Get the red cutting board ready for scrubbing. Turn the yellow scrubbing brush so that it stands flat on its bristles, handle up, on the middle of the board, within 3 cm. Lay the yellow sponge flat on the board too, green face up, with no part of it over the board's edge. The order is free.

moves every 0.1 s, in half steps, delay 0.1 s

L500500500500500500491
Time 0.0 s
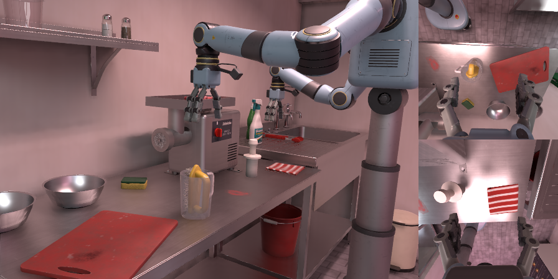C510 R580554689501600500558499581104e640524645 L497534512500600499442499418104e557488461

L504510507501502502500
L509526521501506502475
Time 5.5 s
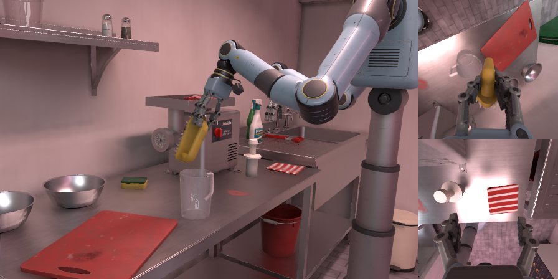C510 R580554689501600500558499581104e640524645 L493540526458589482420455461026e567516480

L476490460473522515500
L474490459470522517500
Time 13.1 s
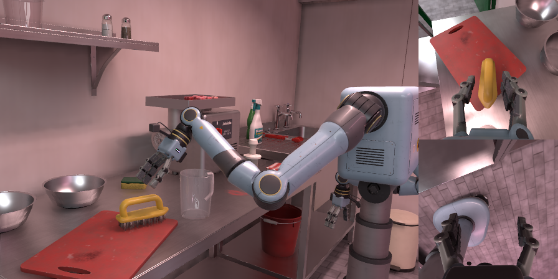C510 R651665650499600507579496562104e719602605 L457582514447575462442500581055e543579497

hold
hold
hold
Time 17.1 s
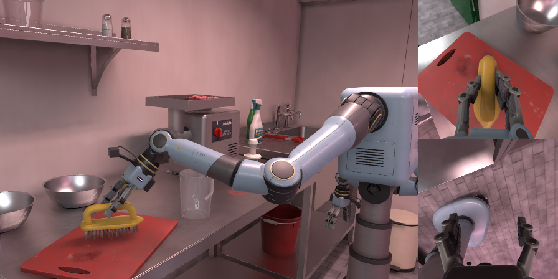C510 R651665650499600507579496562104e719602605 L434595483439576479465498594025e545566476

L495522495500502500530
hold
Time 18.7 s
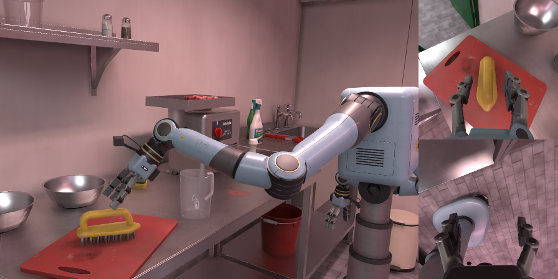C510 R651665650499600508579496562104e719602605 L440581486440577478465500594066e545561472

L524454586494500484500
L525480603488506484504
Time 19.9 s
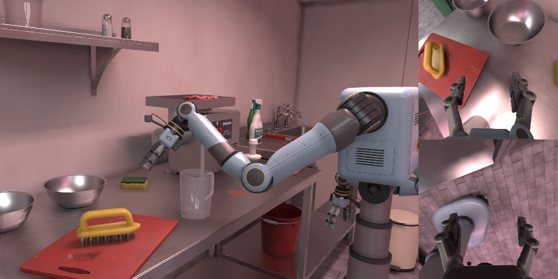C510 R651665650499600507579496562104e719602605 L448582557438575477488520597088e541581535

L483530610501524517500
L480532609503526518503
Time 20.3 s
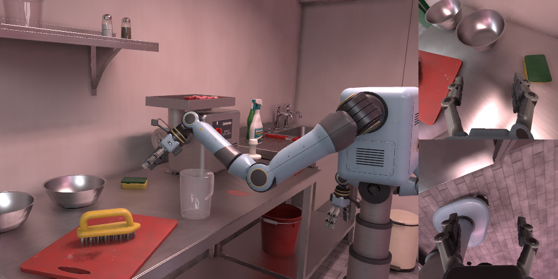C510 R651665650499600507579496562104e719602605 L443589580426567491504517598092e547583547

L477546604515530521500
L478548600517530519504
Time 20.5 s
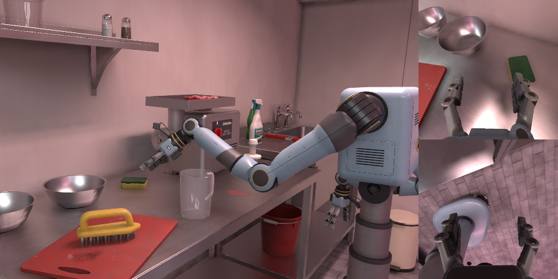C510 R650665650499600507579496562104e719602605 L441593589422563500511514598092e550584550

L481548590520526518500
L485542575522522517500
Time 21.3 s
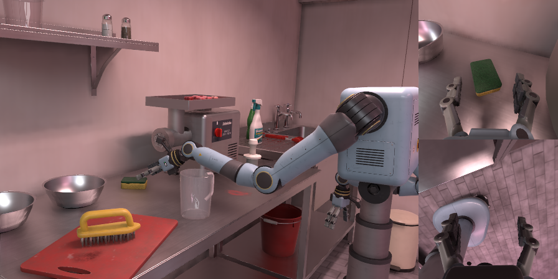C510 R651665650499600507579496562104e719602605 L438603607417550524528500596096e553586552

hold
L498500499
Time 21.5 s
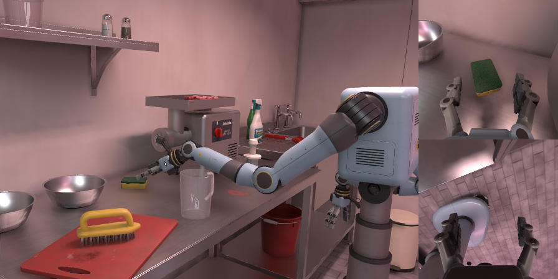C510 R651665650499600507579496562104e719602605 L438604607417550524528500596096e552586552

L485506500500498500500
L471512500500494500497
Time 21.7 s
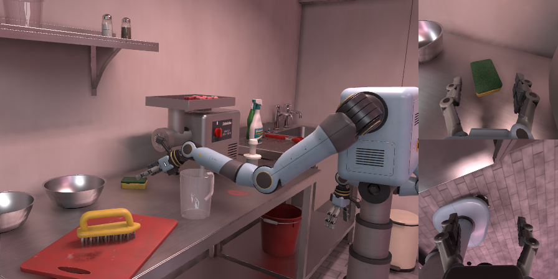C510 R651665650499600507579496562104e719602605 L436605607417550523527500596096e552585552

L460520501500492500500
L457524504500492500493
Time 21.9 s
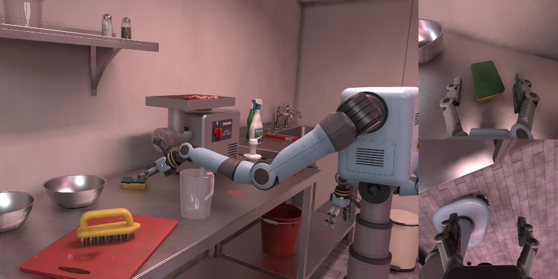C510 R650665650499600507579496562104e719602605 L431607607416550521524500597092e549581554

L465522505500494500500
L478518504
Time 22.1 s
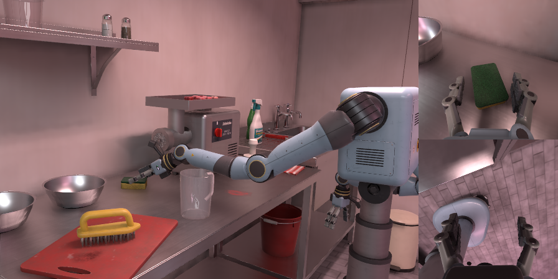C510 R650665650499600507579496562104e719602605 L428609608415550519522500598089e545575557

L491510502
hold
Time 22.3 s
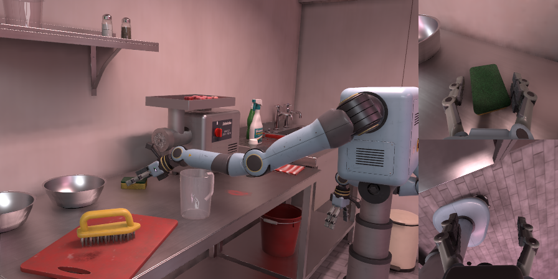C510 R650665650499600507579496562104e719602605 L427610608415550519522500598089e544573558

hold
L501500498500500500460
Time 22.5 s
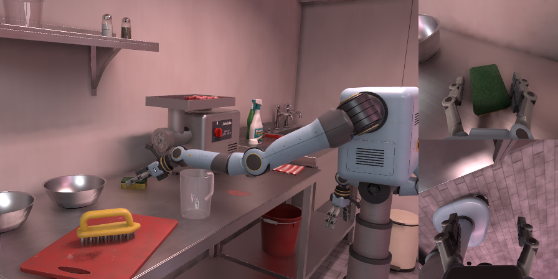C510 R651665650499600507579496562104e719602605 L427610608415550519522500598089e544573558

L500500500500500500460
L500500500500500500460
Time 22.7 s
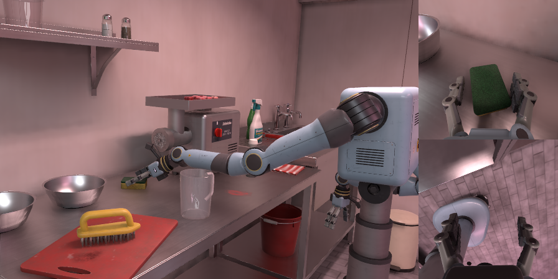C510 R651665650499600507579496562104e719602605 L427610608415550519522500598081e544573557

L500498500500500500465
hold
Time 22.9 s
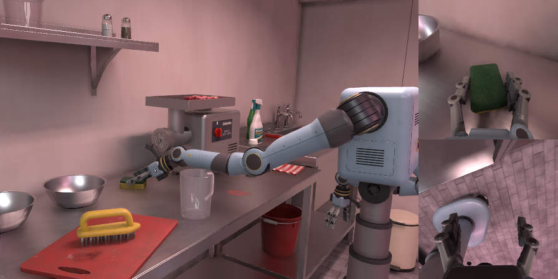C510 R651665650499600507579496562104e719602605 L427610608415550519522500598057e544573558

hold
L501500498
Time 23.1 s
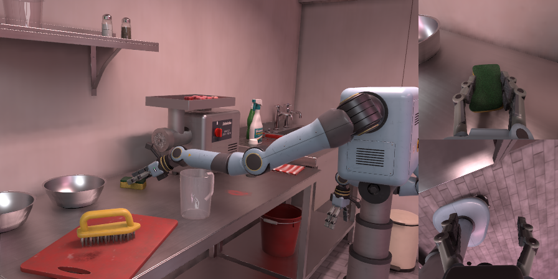C510 R651665650499600507579496562104e719602605 L427610608415550519522500598049e544573558

L498490493
L494480486
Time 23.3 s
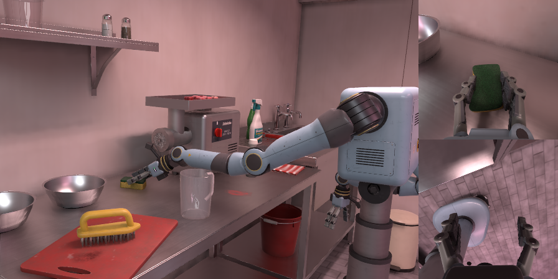C510 R650665650499600507579496562104e719602605 L427609607415550519522500598049e544573557

L488472476
L487470471
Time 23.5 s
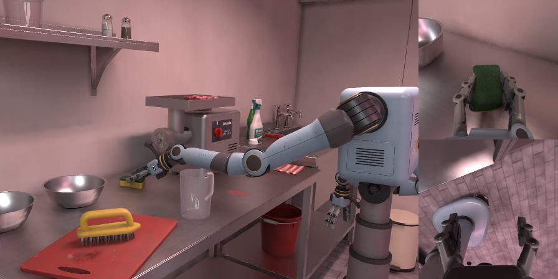C510 R650665650499600507579496562104e719602605 L425606604415550519522500598049e543574556

L488474476
L490482483
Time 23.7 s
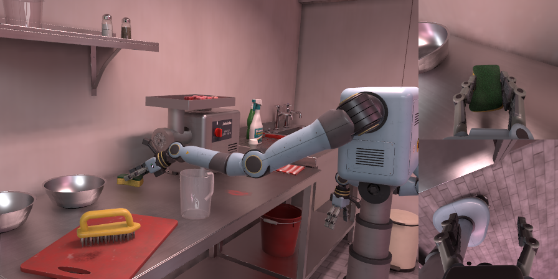C510 R650665650499600507579496562104e719602605 L424604602416550519522500598049e543574554

L494490490
hold
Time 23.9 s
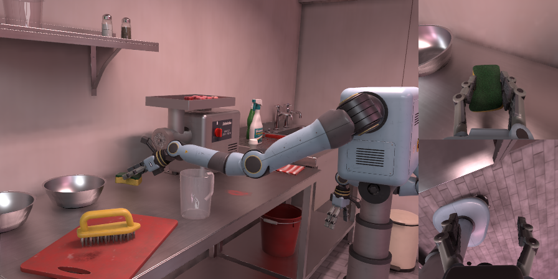C510 R650665650499600507579496562104e719602605 L424603601416550519522500598049e542574553

hold
hold
L502480492500494494500
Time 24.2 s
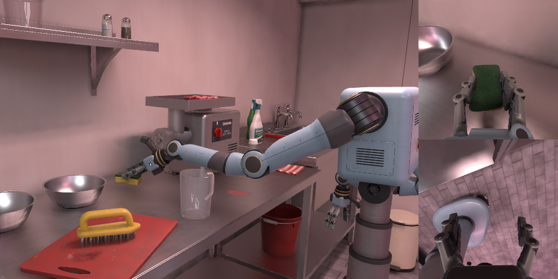C510 R651665650499600507579496562104e719602605 L424603601415550519522500598049e542574553

L506458479501490488500
L504436457503486482500
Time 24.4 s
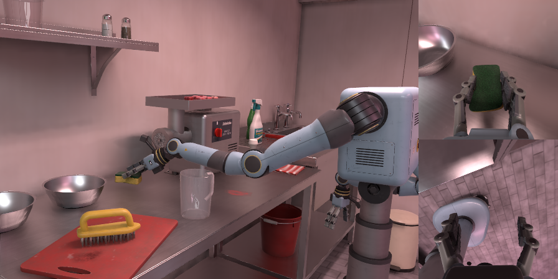C510 R650665650499600507579496562104e719602605 L424598599417553516518499598049e542573553

L502432434505484476500
L499430416507484475500
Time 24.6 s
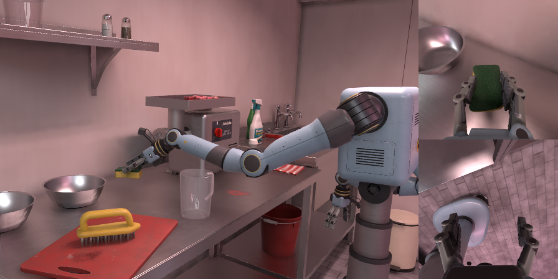C510 R651665650499600507579496562104e719602605 L424591593421560513512496599049e540572550

L502438405508488477500
L505446395509490484500
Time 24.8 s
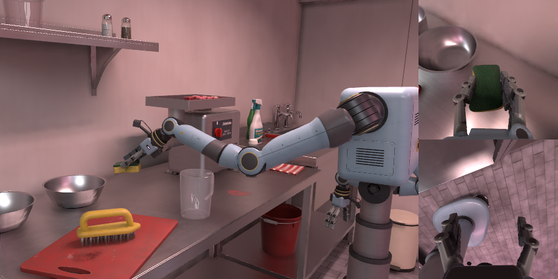C510 R650665650499600507579496562104e719602605 L425585583425566511507492599049e537570545

L506458390508492488500
L507474388505496495500
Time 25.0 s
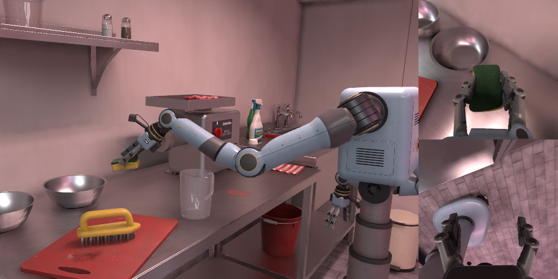C510 R651665650499600507579496562104e719602605 L426579569428569511504488599049e535571537

L506488385503500503500
L504504383501502511500
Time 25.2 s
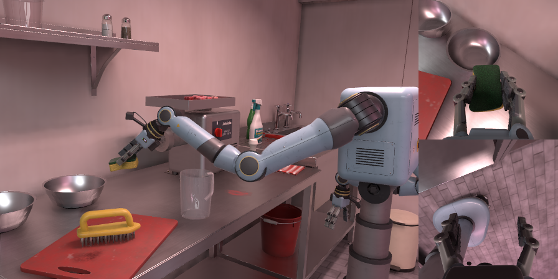C510 R651665650499600507579496562104e719602605 L427578557427567512505487599049e535573526

L504516385498502514500
L504530389497506518500
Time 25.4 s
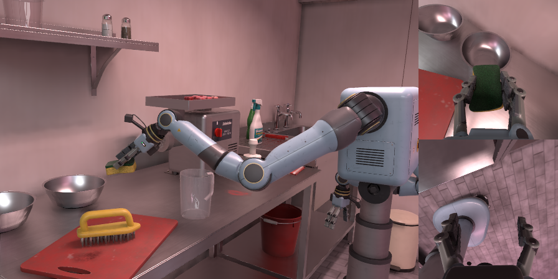C510 R651665650499600507579496562104e719602605 L427580546423563512506488599048e537577513

L507540394494508521500
L512552399492510521500
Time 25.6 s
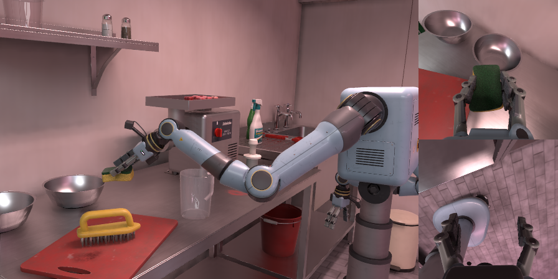C510 R650665650499600507579496562104e719602605 L428584537420558513510490599048e542579499

L514560406491512518500
L514564413490510514500
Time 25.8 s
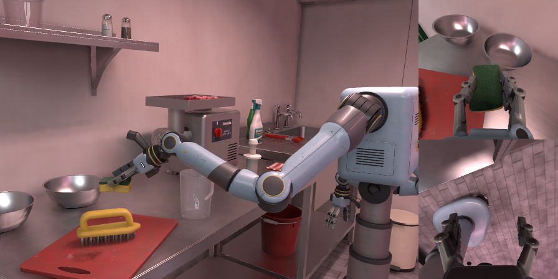C510 R651665650499600507579496562104e719602605 L429592525416552515516496599048e547579487

L516566423491508508500
L512562449495504505500
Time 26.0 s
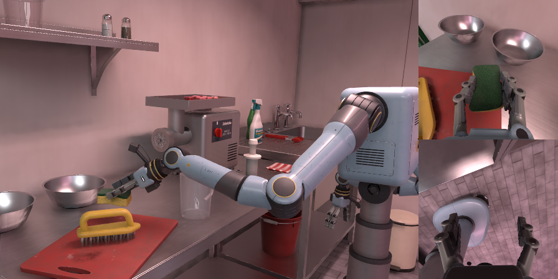C510 R651665650499600507579496562104e719602605 L431597519415550516518498598048e552577478

L506556473496502501500
L502544492
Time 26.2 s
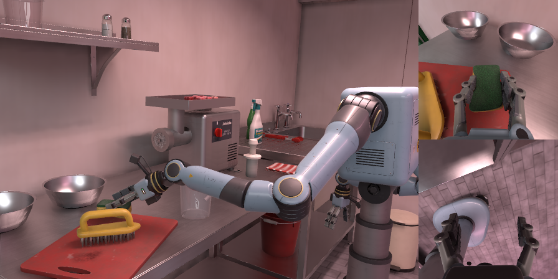C510 R651665650499600507579496562104e719602605 L431603516415550516519500598048e554578476

L501532498
L502516501
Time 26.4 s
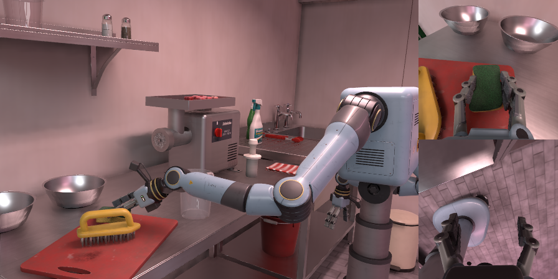C510 R651665650499600507579496562104e719602605 L431606516415550516519500598049e554579477

hold
L500506500
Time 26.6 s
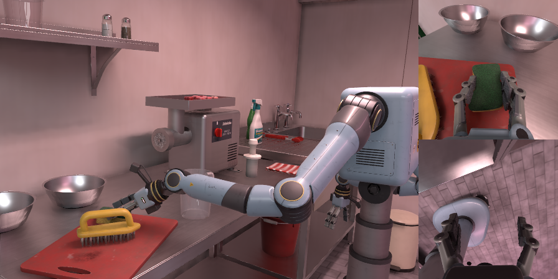C510 R651665650499600507579496562104e719602605 L431606516415550516519500598049e554580478

hold
L501506498500500500523
hold
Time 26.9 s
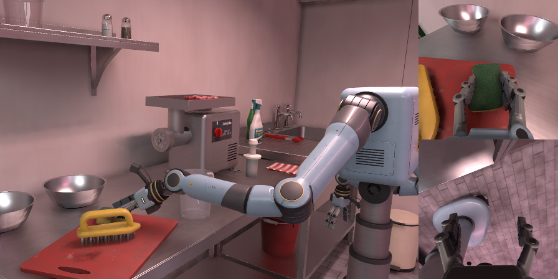C510 R651665650499600507579496562104e719602605 L431607516415550516519500598052e554580478

L501504498501500498500
L506484500501498498500
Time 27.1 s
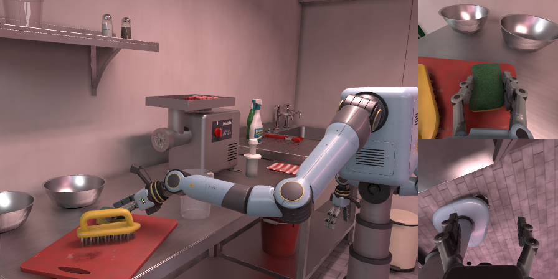C510 R650665650499600507579496562104e719602605 L431607515415550516519500598071e554580477

L511456497500496500500
L518426495500492500500
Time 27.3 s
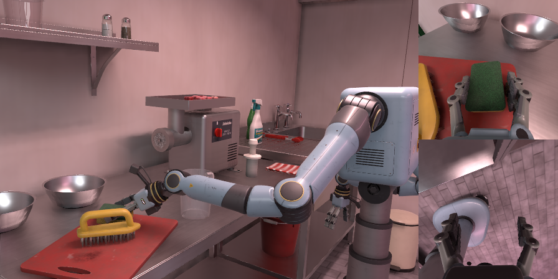C510 R650665650499600507579496562104e719602605 L432603515415550515518500598072e554578475

L521404491500488500500
L523392492500486500500
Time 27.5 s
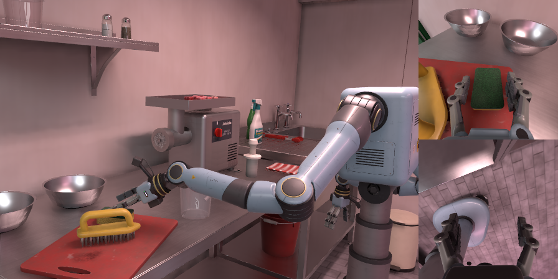C510 R651665650499600507579496562104e719602605 L435594514414550512513500599072e554573471

L525390493501484498500
L523394494501482498500
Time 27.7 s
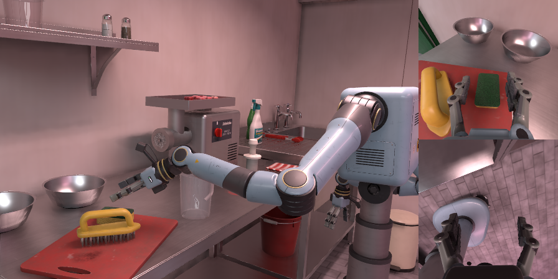C510 R651665650499600507579496562104e719602605 L437585514414550508510500600072e552566467

L519404493500484500500
L514426494500488500500
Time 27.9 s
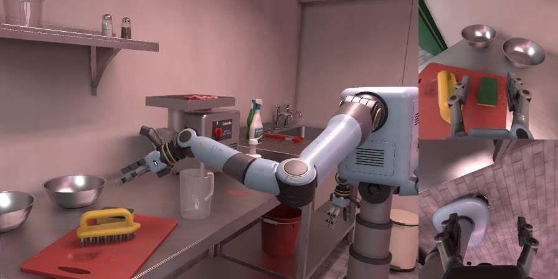C510 R651665650499600507579496562104e719602605 L439574513414550503503500600072e551561465

L511448497500492500500
L506474500
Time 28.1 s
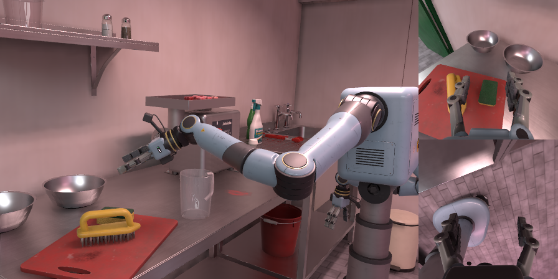C510 R651665650499600507579496562104e719602605 L441567513414550499499500600072e550558465

L502492501500498500500
hold
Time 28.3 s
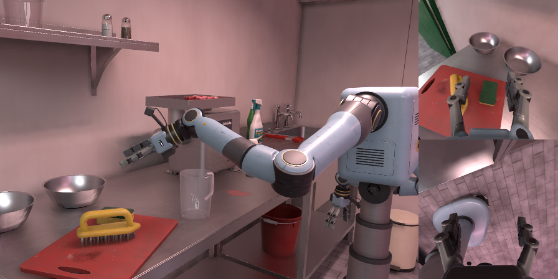C510 R651665650499600507579496562104e719602605 L441565513414550498498500600072e550558465

hold
hold
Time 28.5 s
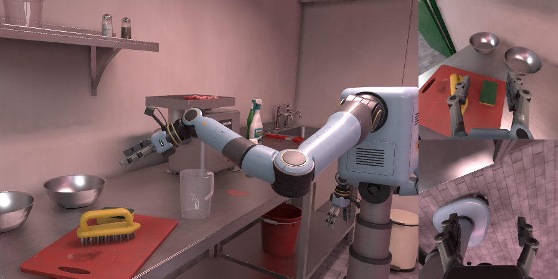C510 R650665650499600507579496562104e719602605 L441566513414551498498500600072e550559465

L500498500
hold
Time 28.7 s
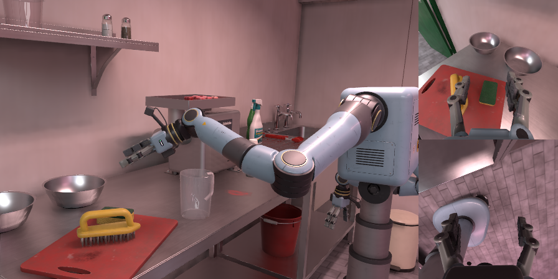C510 R651665650499600507579496562104e719602605 L441565513414550498498500600072e549559465

hold
hold
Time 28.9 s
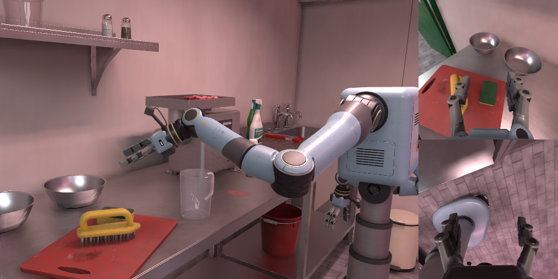C510 R651665650499600507579496562104e719602605 L441565513414550498498500600072e549559465

hold
hold
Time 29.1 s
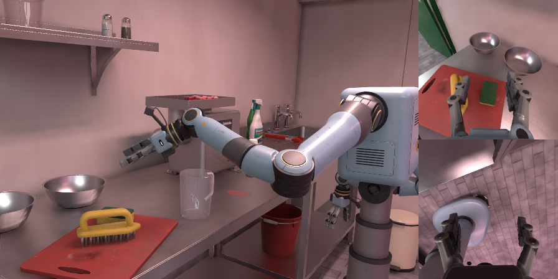C510 R651665650499600507579496562104e719602605 L441565513414550498498500600072e549559465

hold
hold
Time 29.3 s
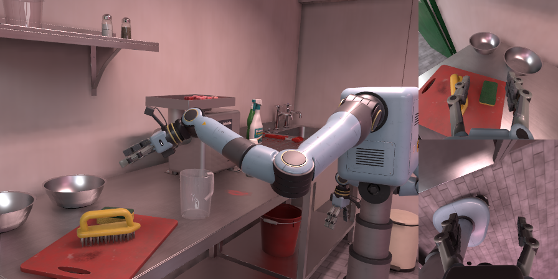C510 R651665650499600507579496562104e719602605 L441565513414550498498500600072e549559465

done
